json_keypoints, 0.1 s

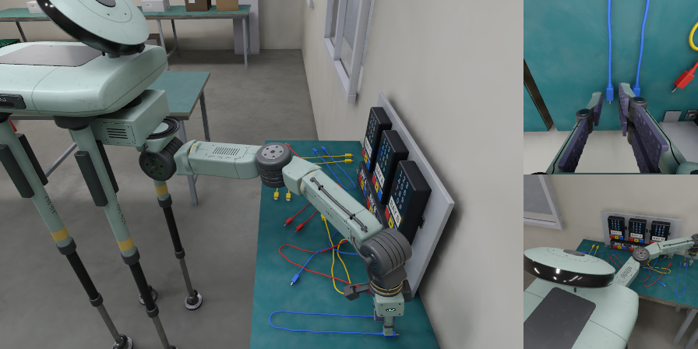R 872 -326 55, 20 2 -98, -9 100 0, 22. Base. Camera 673 -767 777, -15 79 -59, 99 17 -2
{"arm": {"points": [847.6, -328.1, 172.1, 873.7, -347.0, 54.6, 869.8, -305.3, 54.5]}, "base": [0.0, 0.0, 0.000]}

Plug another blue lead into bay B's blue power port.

{"arm": {"points": [848.4, -328.5, 162.6, 874.6, -347.4, 45.1, 870.7, -305.8, 45.0]}, "base": [-0.1, 0.0, 0.000]}
